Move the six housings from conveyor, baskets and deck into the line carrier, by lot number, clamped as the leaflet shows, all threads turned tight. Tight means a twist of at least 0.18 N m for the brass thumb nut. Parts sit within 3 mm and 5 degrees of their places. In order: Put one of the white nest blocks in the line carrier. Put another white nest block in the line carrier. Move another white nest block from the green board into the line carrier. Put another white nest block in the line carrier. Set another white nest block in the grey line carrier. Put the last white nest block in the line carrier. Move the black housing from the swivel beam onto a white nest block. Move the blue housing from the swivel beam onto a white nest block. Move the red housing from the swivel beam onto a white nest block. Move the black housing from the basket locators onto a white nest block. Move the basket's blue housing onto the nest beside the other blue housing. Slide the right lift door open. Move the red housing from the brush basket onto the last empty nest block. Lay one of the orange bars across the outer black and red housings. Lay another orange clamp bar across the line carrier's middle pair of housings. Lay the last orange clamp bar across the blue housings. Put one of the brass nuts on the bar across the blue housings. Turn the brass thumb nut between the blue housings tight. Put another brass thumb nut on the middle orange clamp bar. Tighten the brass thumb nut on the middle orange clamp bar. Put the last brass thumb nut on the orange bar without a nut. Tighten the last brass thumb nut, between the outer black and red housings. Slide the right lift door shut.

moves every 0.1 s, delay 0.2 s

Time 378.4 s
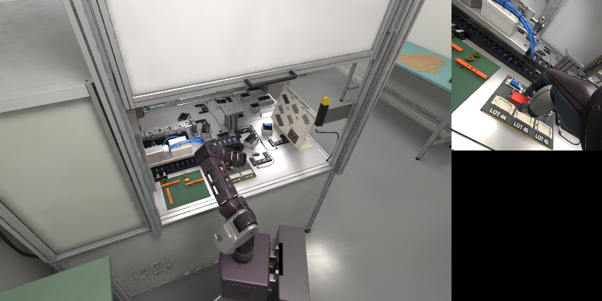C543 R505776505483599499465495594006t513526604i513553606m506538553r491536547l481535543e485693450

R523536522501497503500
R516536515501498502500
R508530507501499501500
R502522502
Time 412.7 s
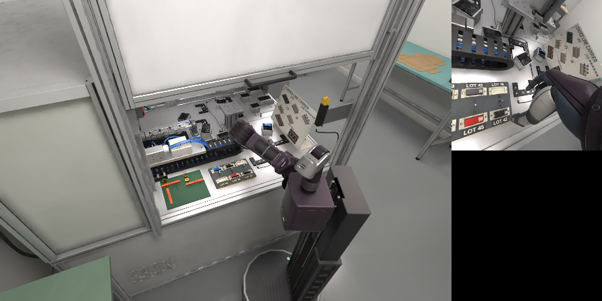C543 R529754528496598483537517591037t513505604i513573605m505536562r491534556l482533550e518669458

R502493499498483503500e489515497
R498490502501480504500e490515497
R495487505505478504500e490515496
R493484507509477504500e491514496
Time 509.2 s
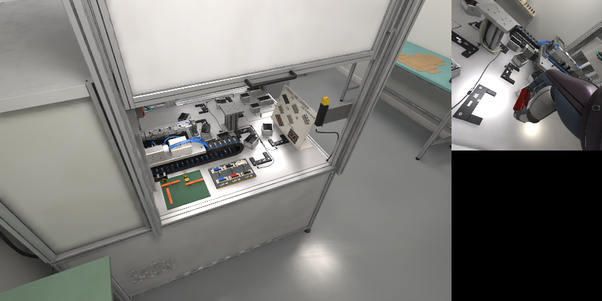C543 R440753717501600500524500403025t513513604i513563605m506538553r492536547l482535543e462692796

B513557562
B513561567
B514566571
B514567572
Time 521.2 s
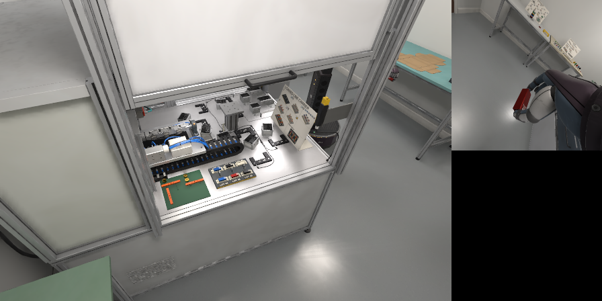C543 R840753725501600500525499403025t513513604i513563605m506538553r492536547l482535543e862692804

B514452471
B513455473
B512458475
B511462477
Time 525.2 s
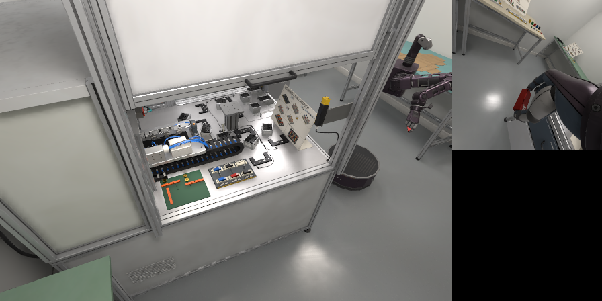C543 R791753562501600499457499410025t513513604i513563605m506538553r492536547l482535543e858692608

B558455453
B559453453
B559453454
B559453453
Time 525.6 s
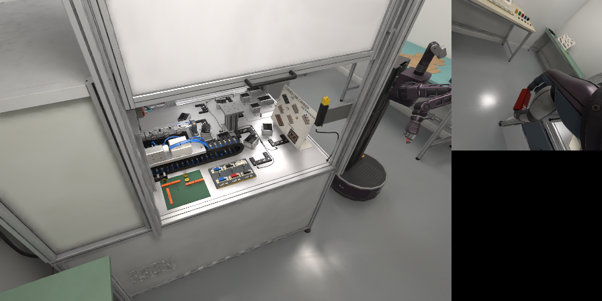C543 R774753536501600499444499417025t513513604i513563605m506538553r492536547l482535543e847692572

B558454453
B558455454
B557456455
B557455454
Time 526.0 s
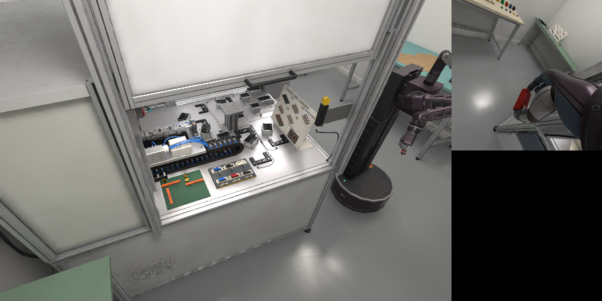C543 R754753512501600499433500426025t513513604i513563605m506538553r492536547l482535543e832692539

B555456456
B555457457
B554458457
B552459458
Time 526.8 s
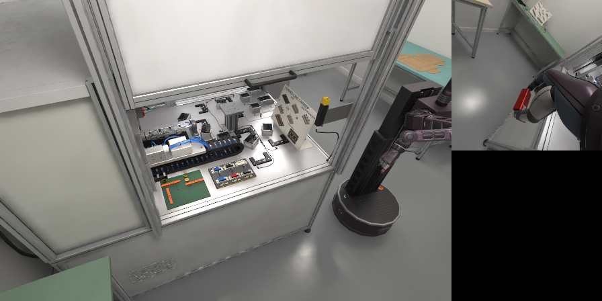C543 R710753479500600499416499446025t513513604i513563605m506538553r492536547l482535543e791692483

B542468468
B539470469
B537472471
Rt502515498 B535474473
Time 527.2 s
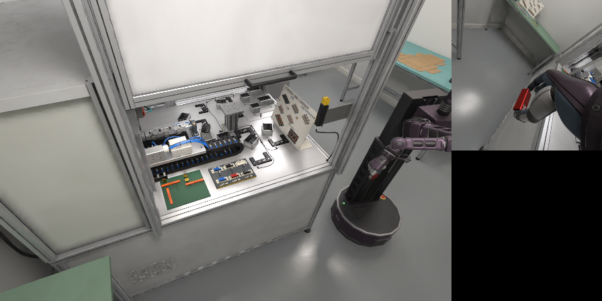C543 R691753469500600499411499454025t513513604i513563605m506538553r492536547l482535543e772692465

B532476475
B528479478
B525482481
B522483483
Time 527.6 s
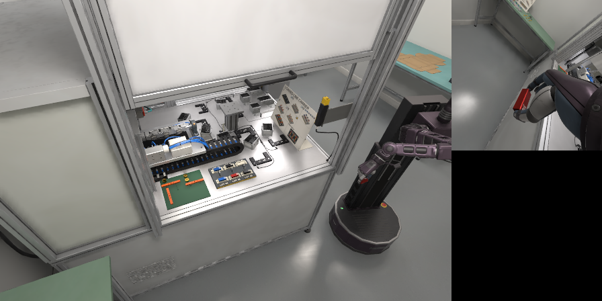C543 R675753462500600499408500461025t513513604i513563605m506538553r492536547l482535543e756692453

B519486485
B516488487
B512491490
B509493493
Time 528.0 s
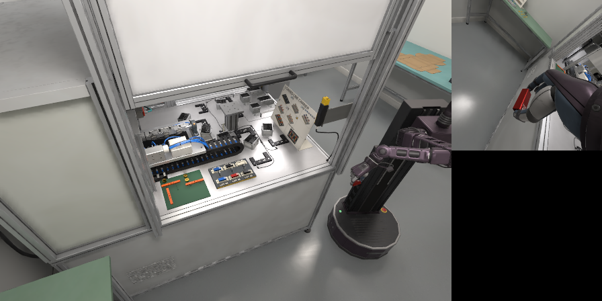C543 R666753459500600499406499465025t513513604i513563605m506538553r492536547l482535543e748692447

B506496496
hold
hold
hold
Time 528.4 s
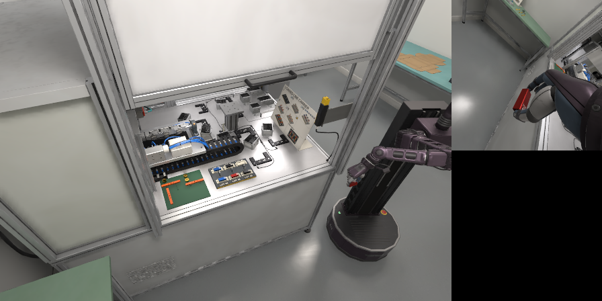C543 R662753458500600499406499467025t513513604i513563605m506538553r492536547l482535543e743692444

hold
hold
hold
hold
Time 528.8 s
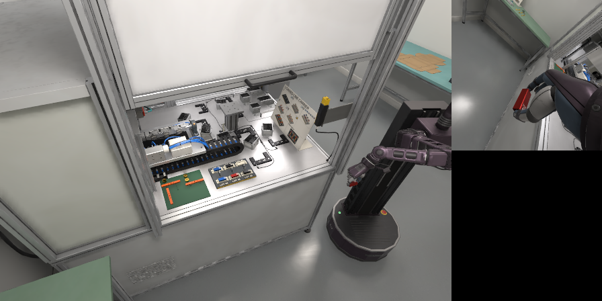C543 R663753458500600499406499467025t513513604i513563605m506538553r492536547l482535543e743692444

hold
B501500499
B505499494
B512498486
B519497478
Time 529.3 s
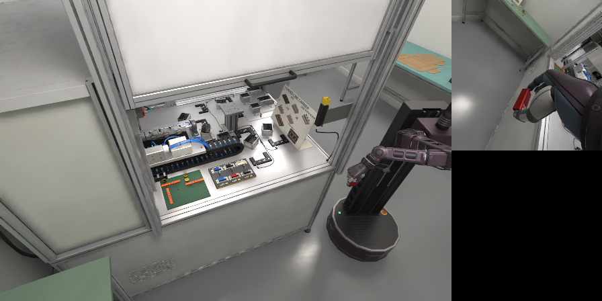C543 R662753459500600499406499467025t513513604i513563605m506538553r492536547l482535543e743692443

B525496470
B531495462
B537493456
B542492450
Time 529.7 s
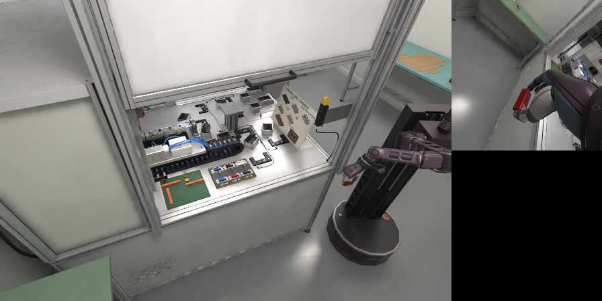C543 R654753460500600499403499476025t513513604i513563605m506538553r492536547l482535543e733692437

B547491443
B551490438
B556488433
Rt500515498 B559488429
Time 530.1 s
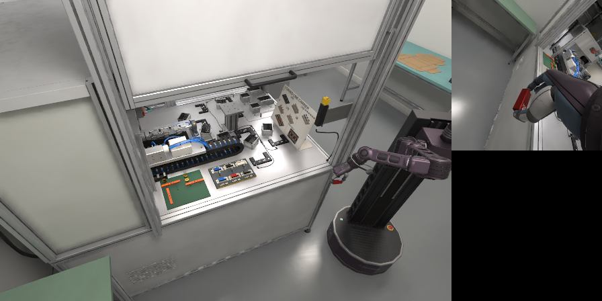C543 R642753462499600499400499490025t513513604i513563605m506538553r492536547l482535543e719692430

B562487424
B563486423
B566485420
B568485418
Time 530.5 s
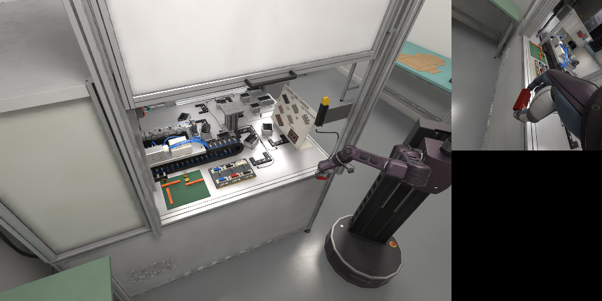C543 R624753470499600499401499513025t513513604i513563605m506538553r492536547l482535543e692692422

B567486419
B568485417
B567485419
B567485419
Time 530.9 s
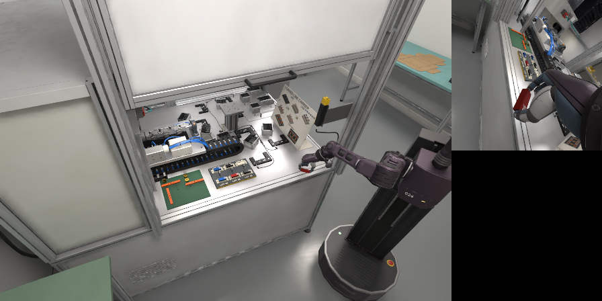C543 R606753483499600499407499537025t513513604i513563605m506538553r492536547l482535543e660692420

B563487423
B561487425
B558488430
B555489434
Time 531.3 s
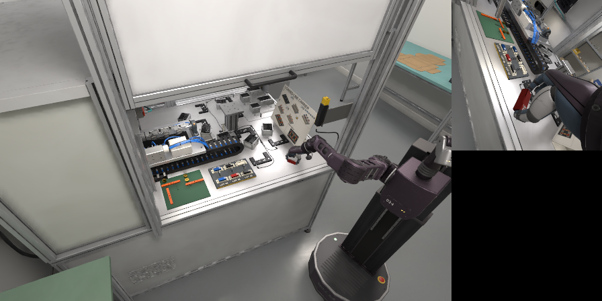C543 R591753502499600499420500560025t513513604i513563605m506538553r492536547l482535543e623692428

B550490440
B546491444
B540492452
B535494458
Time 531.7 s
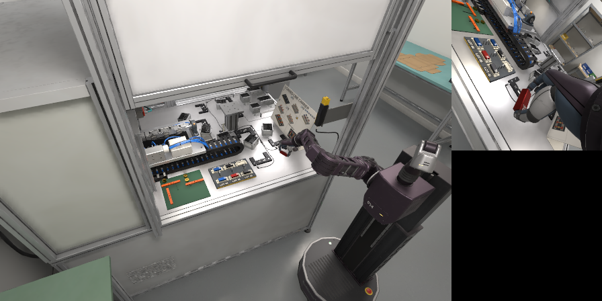C543 R584753516499600500432499573025t513513604i513563605m506538553r492536547l482535543e605692436

B529495464
B523496472
B517497480
B510499488
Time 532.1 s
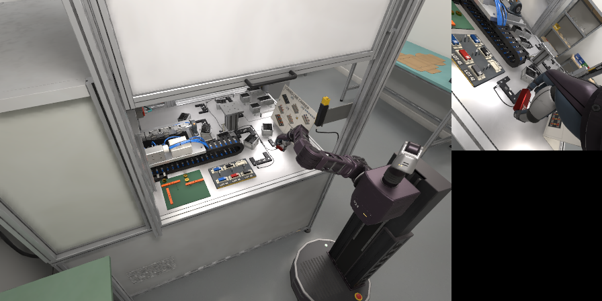C543 R581753527499600500441499581025t513513604i513563605m506538553r492536547l482535543e591692445

B504500495
hold
hold
hold
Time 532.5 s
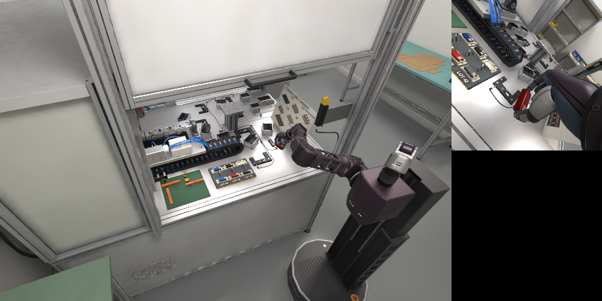C543 R581753529499600500444499583025t513513604i513563605m506538553r492536547l482535543e587692448

hold
R495503500502496500500
R490506501503492499500
R483511503505488499500
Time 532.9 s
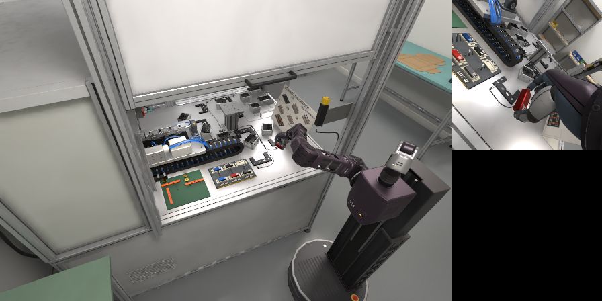C543 R580753530499600500443499582025t513513604i513563605m506538553r492536547l482535543e587692448

R479514504506486498500
R476516505507483498500
R474516504508482498500
R474517504508482498500
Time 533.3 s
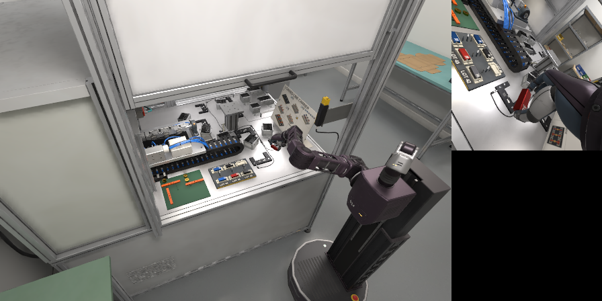C543 R572759532501600508428495569025t513513604i513563605m506538553r492536547l482535543e584699450

R474517505508482499500
R474517505507482499500
R474517505507482498500
R475517505508482498500e495519511
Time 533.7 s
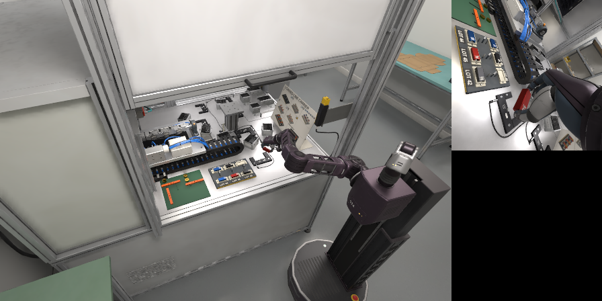C543 R562765534501598518414491550025t513513604i513563605m506538553r492536547l482535543e581706452

R475517504508481498500e496519511
R475517505508481499500
R475517505507482499500
R475517505507482498500
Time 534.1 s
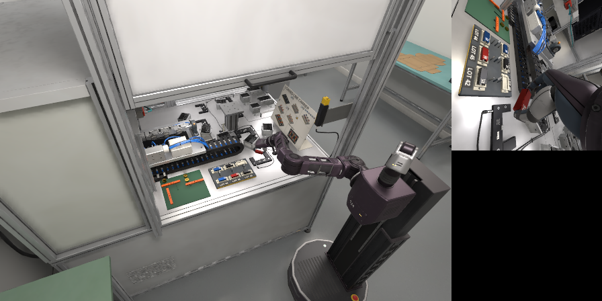C543 R550773537497596529403491522025t513513604i513563605m506538553r492536547l482535543e578717458

R475517504508482498500
R475517504508482498500
R475516505507482499500
R475516506507482499500
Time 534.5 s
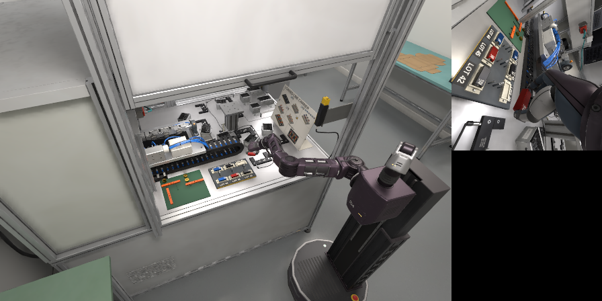C543 R539780540492592538400493496025t513513604i513563605m506538553r492536547l482535543e578727463

R476518506508482499500e503519522
R479524504507484499500e504520522
R485530503505488499500e505523521
R492529502503493499500t502515497e505521515
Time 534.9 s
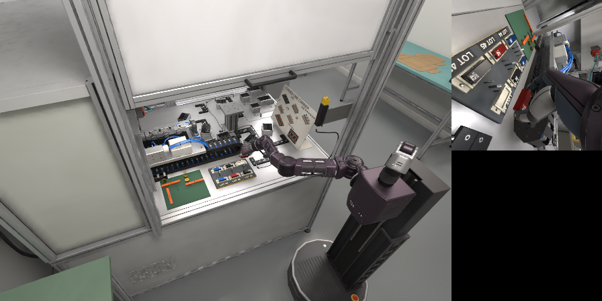C543 R528788542485589544404497471025t513513604i513563605m506538553r492536547l482535543e579735471

R498523500
R501513499
R501506499500500501500
R501502499
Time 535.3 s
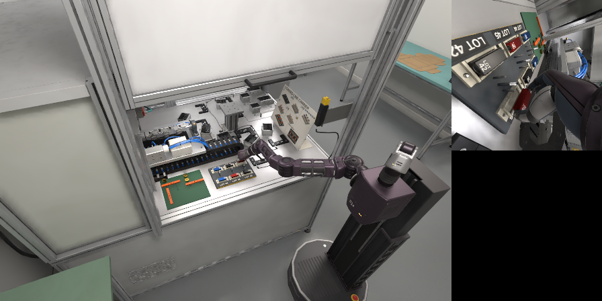C543 R526798543483588545406499465025t513513604i513563605m506538553r492536547l482535543e580741475

hold
hold
hold
hold
hold
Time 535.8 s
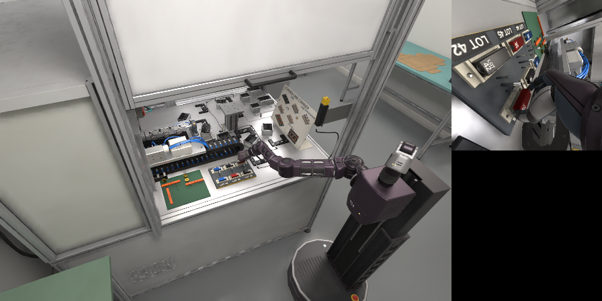C543 R526799543482588545406499466025t513513604i513563605m506538553r492536547l482535543e580742475

hold
R502498500
hold
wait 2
R501499499500499500500
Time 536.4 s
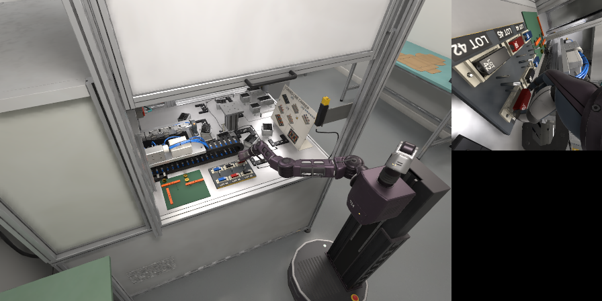C543 R526799543482588545406499466025t513513604i513563605m506538553r492536547l482535543e580742475

R502500500498497500500
R502501500498496500500
R502502500
R501502499
hold
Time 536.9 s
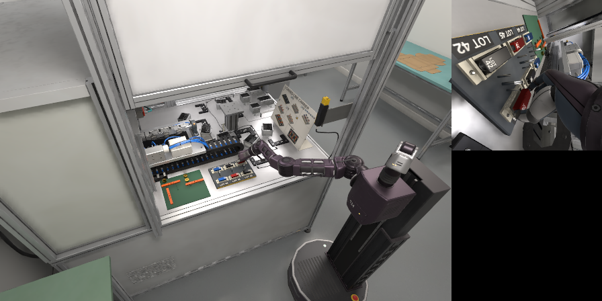C543 R526800543481589542408498462025t513513604i513563605m506538553r492536547l482535543e581742477

R501500499t500515498
R501500499
hold
R501500499
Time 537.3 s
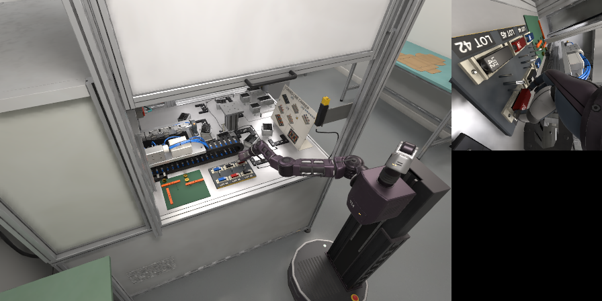C543 R526800543481589542408498462025t513513604i513563605m506538553r492536547l482535543e581743478

hold
hold
Rt501508499i501492499
Rt501500500i501500500
Rt500498500i500502500
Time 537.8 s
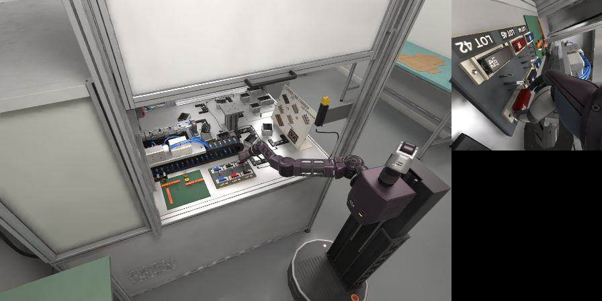C543 R526801543481588542408498462025t513513604i513563605m506538553r492536547l482535543e581743477

Rt500496500i500504500
Rt500492500i500509500m500499502r500500501l500500501
Rt500492500i500510500m500499506r500499504l500499504
Rt500495500m500498506r500499503
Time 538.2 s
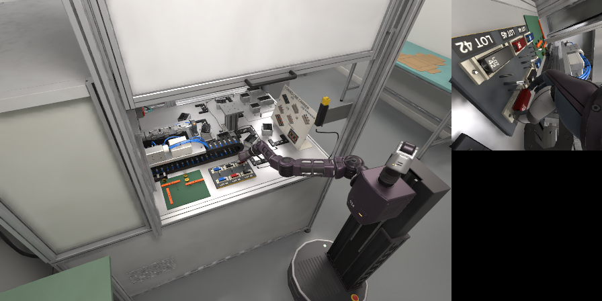C543 R526801543481588542408498462029t513510604i513565605m506538553r492536547l482535543e581743477

Rt500499500i500502500m500499506r500499505
Rt500501500m500500504r500500503l501498503
Rl501499503
Rt500501500i500499500m500501502r500500502
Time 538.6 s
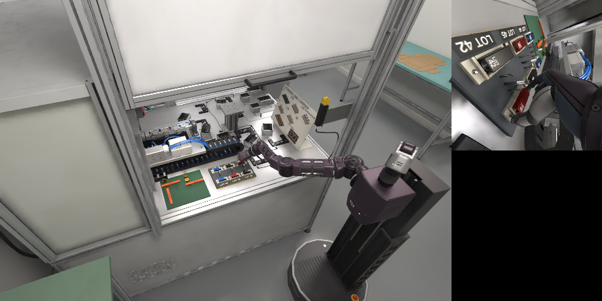C543 R526801543481589542408498462039t513504604i513575605m506536560r492535552l482534546e581743478

hold
Rl500500501
R501497499r500499501
R501488499
R501478498500500501500
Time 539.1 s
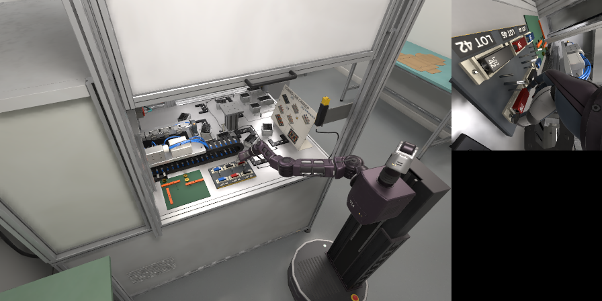C543 R526801543481589542408498462038t513505604i513574605m506537562r492534554l482532550e581743477

R501471488499501504500
R502471477498502507500e493480475
R508481465493501504500e494480471
R517494459488501498500e496478474
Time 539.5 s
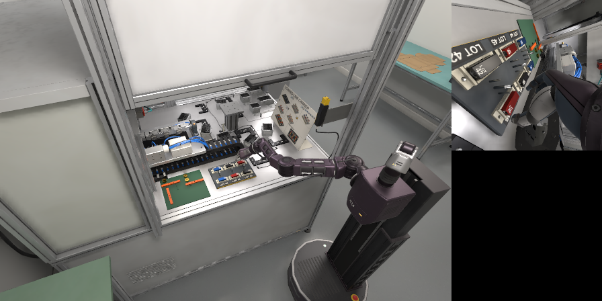C543 R526791539477588542407493463038t513505604i513574605m506537562r492534555l482532550e579737471

R522502463489500491500e497474483
R521505472492499487500
R515513483495499489500
R508518492
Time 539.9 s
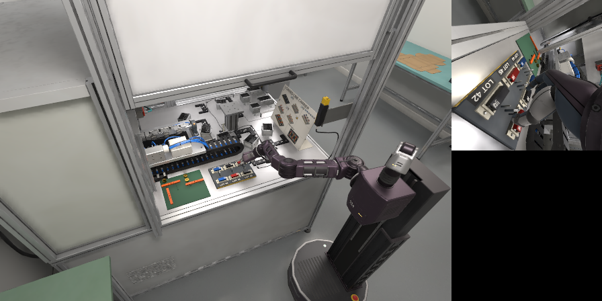C543 R532790526482593531407494464038t513505604i513574605m506537562r492534555l482532550e578730463

R503515498
R502506500500500499500
hold
hold
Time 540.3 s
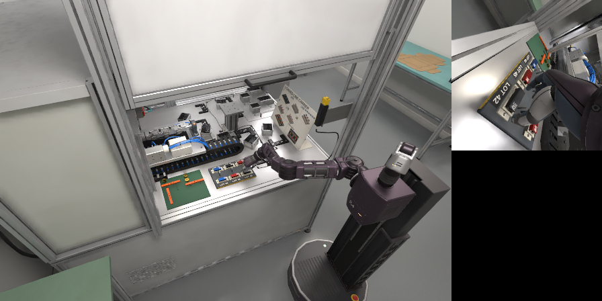C543 R535796523489596527407500464038t513505604i513574605m506537562r492534555l482532550e578731462

hold
R501500499
R502502500
R503503500e499480511
R504503500e499480512
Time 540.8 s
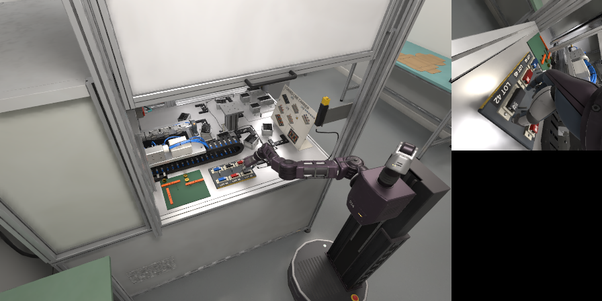C543 R535796523489596527407500464038t513505604i513574605m506537562r492534555l482532550e578731462

R503501499e501488507
R504502500
R503501500
R502502500
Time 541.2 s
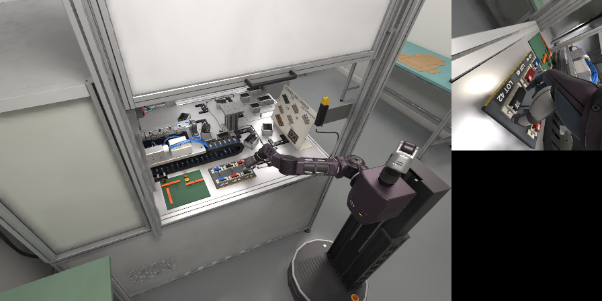C543 R536798523489596527407500464038t513505604i513574605m506537562r492534555l482532550e578726465

R502502500
hold
R501500499
R501500499
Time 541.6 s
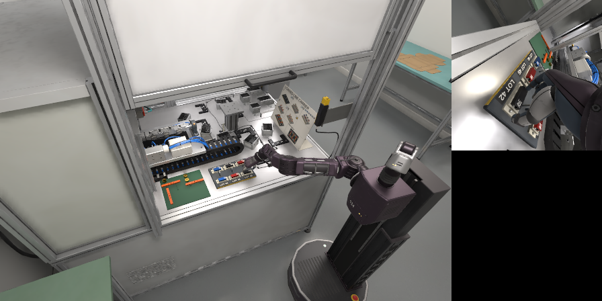C543 R537798523489596527407500464038t513505604i512574605m506537562r492534555l482532550e578726465

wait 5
R501500500
hold
hold
R501500499i501499501
hold
R501495499
R501486499
R502473500500501500500
R505462500500503501500e502471494
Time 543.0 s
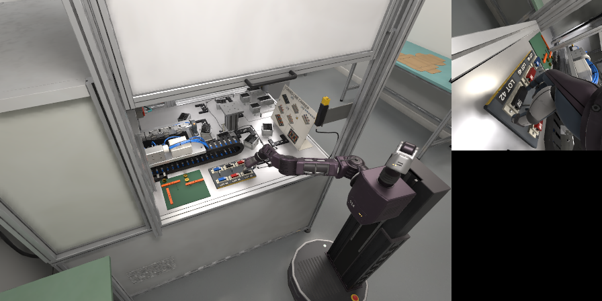C543 R537797523489596527407500464038t513505604i513573606m506537562r492534555l482532550e578725465

R510462500498508501500i500500499e504462497
R516470501497513501500i499500499e505465498
R519478502496516501500e505473495
R520483503496517501500
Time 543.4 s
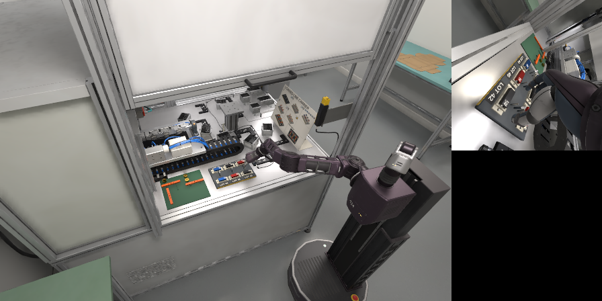C543 R538786523490596527405499469037t513505604i513573606m506537562r492534555l482532550e578716463

R521484503496518501500
R521484502496518501500
R521484502496518501500
R521485502495518501500
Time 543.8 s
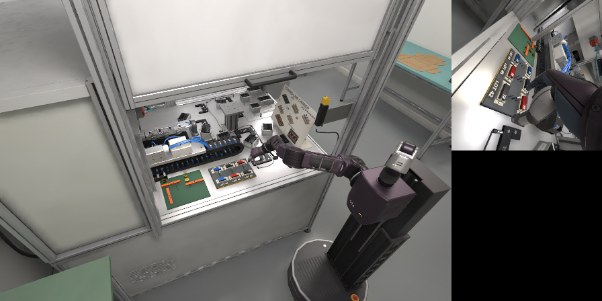C543 R547777525495597523400496495037t513505604i512573605m506537562r492534555l482532550e581705459

R521485503496517501500e506483495
R521484503496518501500e507481496
R521484502496518501500
R521484502496518501500
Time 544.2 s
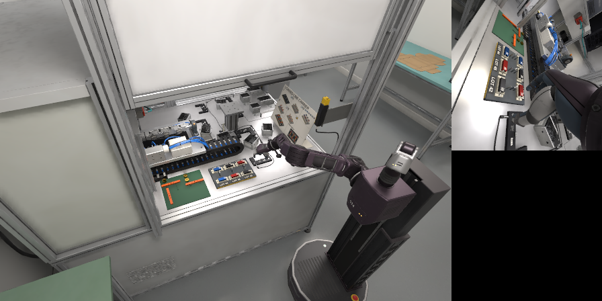C543 R556771526498598518402494520037t513505604i512573605m506537562r492534555l482532550e583698457

R521484503496518502500
R521484503496517502500
R521485502496517501500
R521484502496518501500
